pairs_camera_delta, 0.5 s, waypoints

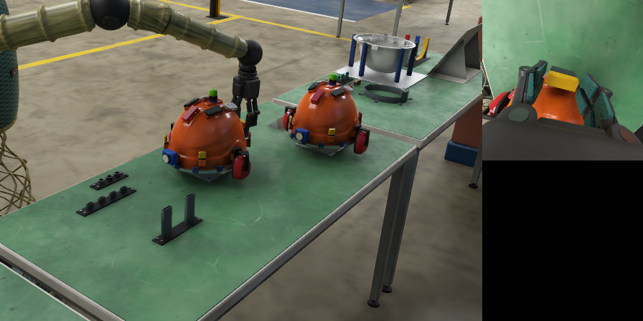R 6 -142 2017, -9 92 38, 74 32 -59, 64. Base. Camera 875, 5 -90 -43

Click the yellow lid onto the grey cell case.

position x=+11 y=-53 z=-14 rotation rx=+0.3 ry=+0.4 rz=+0.2 grip=+6 | base forward=+0 left=+0 turn_left=+0.0
